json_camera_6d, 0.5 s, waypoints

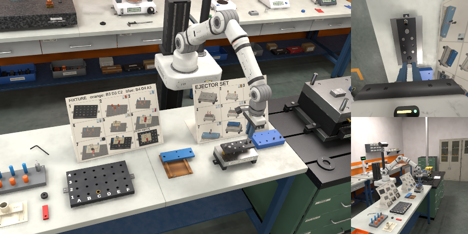R 341 74 1535, -8 77 63, -33 -61 72, 12. Base. Camera 1150, 8 -77 -63
{"arm": {"position": [0.341, 0.074, 1.535], "rotation": [-0.939, 0.154, -0.307, -0.335, -0.613, 0.716], "gripper": 0.012}, "base": [0.000, 0.000, 0.000]}

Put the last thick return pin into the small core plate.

{"arm": {"position": [0.338, 0.103, 1.558], "rotation": [-0.939, 0.155, -0.307, -0.335, -0.612, 0.716], "gripper": 0.000}, "base": [0.000, 0.000, 0.001]}
